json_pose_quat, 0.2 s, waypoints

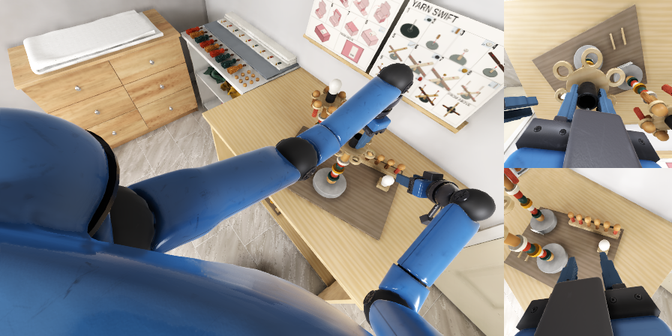R 634 -293 243, 65 26 -71, 37 -93 0, 44. L 652 -87 322, 0 0 -100, 69 72 0, 37. Base. Camera 93 29 874, 48 23 -85, 43 -90 0
{"right": {"position": [0.634, -0.293, 0.243], "rotation": [0.072, -0.907, -0.177, -0.375], "gripper": 0.044}, "left": {"position": [0.652, -0.087, 0.322], "rotation": [0.001, -0.371, -0.929, 0.001], "gripper": 0.037}, "base": [0.000, 0.000, 0.000]}

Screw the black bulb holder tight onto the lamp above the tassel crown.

{"left": {"position": [0.652, -0.088, 0.322], "rotation": [0.001, -0.373, -0.928, 0.001], "gripper": 0.032}}
